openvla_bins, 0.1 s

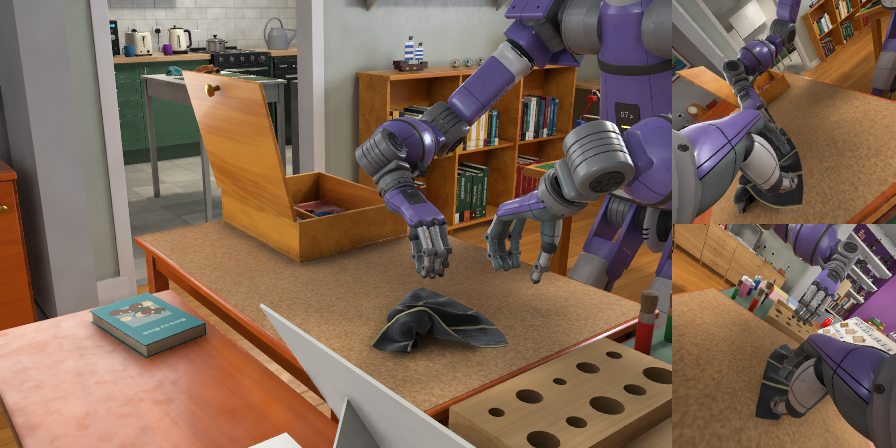R 157 73 1129, 8 99 12, 46 7 -88, 31, tips 15 24 124, 21 70 125, 4 70 126, -12 71 122. L 272 62 969, -3 92 38, 46 36 -81, 32, tips 15 -23 124, 21 -70 125, 4 -70 125, -13 -70 122. Base. Camera 1239, -1 -95 -30

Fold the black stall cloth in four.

129 127 128 134 122 129 83 128 128 128 128 128 128 128 128 128 128 128 128 123 132 128 124 139 130 84 128 128 128 128 128 128 128 128 128 128 128 128 128 128 128
